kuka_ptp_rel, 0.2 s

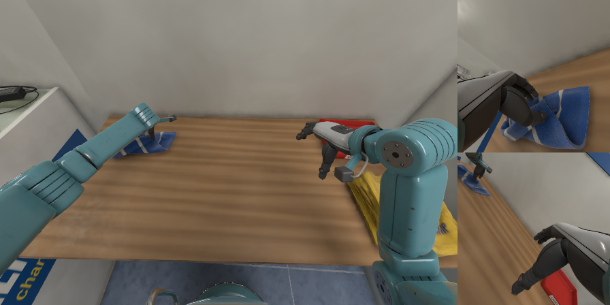R joints 22 18 -3 139 26 -103 9, 440 -214 213, 17 5 -98, 95 26 17, 96, tips 15 -12 123, 21 106 124, 5 107 125. L joints 60 24 -56 57 8 -67 75, 677 322 62, 14 11 -98, -76 -62 -18, 36, tips 15 -22 124, 21 -72 125, 4 -73 125. Torso joints 330. Base. Head 0 50. Camera 137 0 581, 64 0 -77, 0 -100 0

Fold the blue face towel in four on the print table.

L: PTP_REL {A1 0.13, A2 -2.53, A3 0.37, A4 -6.74, A5 0.27, A6 3.87, A7 -0.31}
L: GRIP(38.0)
